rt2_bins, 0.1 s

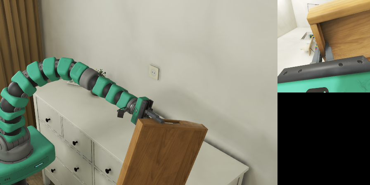R 693 331 467, 100 4 -8, -7 -27 -96, 11. Camera 1392 -469 1152, -63 62 -47, 68 73 5

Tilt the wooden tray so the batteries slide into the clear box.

0 117 128 123 127 122 129 255
